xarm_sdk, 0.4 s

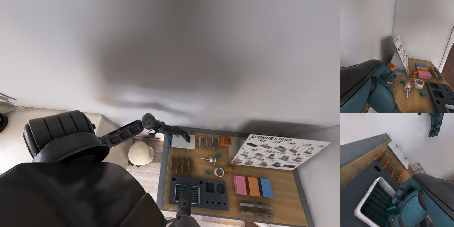R 159 -161 50, 27 -19 -95, 74 66 8, 21, tips 15 29 124, 24 65 125, 6 64 125, -10 40 64. L 297 87 211, -15 -67 -73, -92 36 -15, 96, tips 15 12 123, 21 -106 124, 4 -106 125, -13 -107 122. Base. Camera 197 45 887, 25 30 -92, 77 -64 0
right.set_servo_cartesian([159.4, -161.2, 50.4, 175.4, 18.5, 130.3])
right.set_gripper_position(182)
right.move_thumb(15.2, 29.0, 123.8)
right.move_index(23.9, 64.9, 125.0)
right.move_middle(5.8, 64.4, 124.9)
right.move_ring(-9.9, 40.0, 64.1)
left.set_servo_cartesian([296.5, 86.7, 211.1, -168.6, -42.0, -119.1])
left.set_gripper_position(850)
left.move_thumb(15.1, 12.0, 123.1)
left.move_index(21.1, -105.7, 124.2)
left.move_middle(4.0, -106.2, 125.3)
left.move_ring(-12.5, -106.9, 121.5)
base.move(0.0, 0.0, 0.0)

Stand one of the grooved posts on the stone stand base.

right.set_servo_cartesian([157.8, -160.0, 56.4, 175.4, 18.5, 130.3])
right.set_gripper_position(180)
right.move_thumb(15.4, 29.2, 123.8)
right.move_index(23.9, 64.0, 125.0)
right.move_middle(5.8, 64.4, 124.5)
right.move_ring(-9.9, 40.7, 65.2)
base.move(0.1, -0.1, 0.0)
